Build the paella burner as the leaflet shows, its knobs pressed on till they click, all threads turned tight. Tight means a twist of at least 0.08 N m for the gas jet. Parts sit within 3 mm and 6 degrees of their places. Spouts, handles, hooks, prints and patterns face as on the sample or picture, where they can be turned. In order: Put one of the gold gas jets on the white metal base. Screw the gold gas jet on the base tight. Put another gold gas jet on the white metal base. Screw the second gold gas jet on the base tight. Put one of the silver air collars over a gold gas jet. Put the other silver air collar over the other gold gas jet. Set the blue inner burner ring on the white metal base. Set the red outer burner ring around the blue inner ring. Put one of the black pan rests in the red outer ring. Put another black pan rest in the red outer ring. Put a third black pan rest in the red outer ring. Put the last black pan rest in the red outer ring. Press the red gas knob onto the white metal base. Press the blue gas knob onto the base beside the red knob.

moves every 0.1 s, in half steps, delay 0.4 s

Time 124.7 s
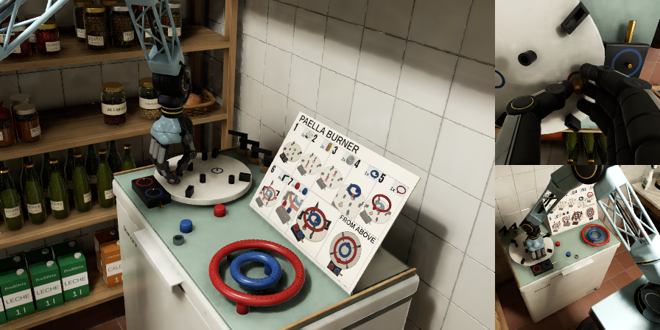C528 R455677570500600500415500448011t500483676i530511676m500517678r470510676e434514505

R501502496500622500500t500503499m500493498r500501500e444494538
R501502496500626500500t500502499i500501500m500494498
R501502496500628500500i500501500
R501502496500628500500
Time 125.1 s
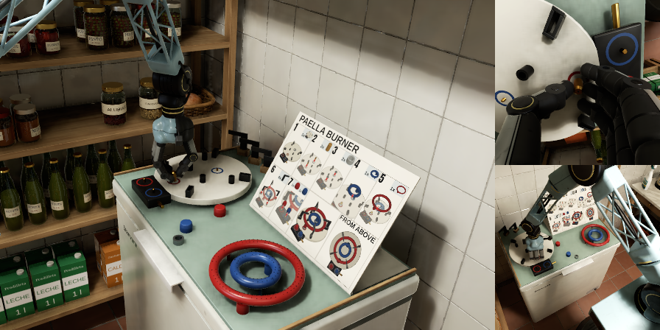C528 R455677570499600500400499493011t500483676i530513677m500517678r470511677e428513509

R499500496500626500500t500504499m500492498e439502541
R499500496498624500500t500506498i500498500m500490497r500498500
R499502498498622500500t500507497i500498499r500498499
R499502498500622500500t500505498m500491497
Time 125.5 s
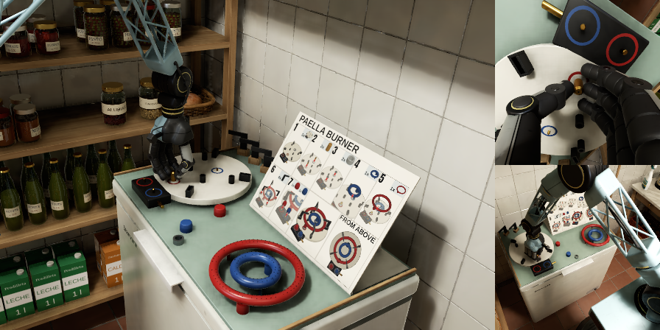C528 R455678569499600501430499571012t500483676i530514677m500518678r470512677e417512516

R499500498500620498500t500503499i500501500m500492498r500501500
R499502498500618500500
R499502498500616500500i500501501r500501501e438520537
R500502498500614500500
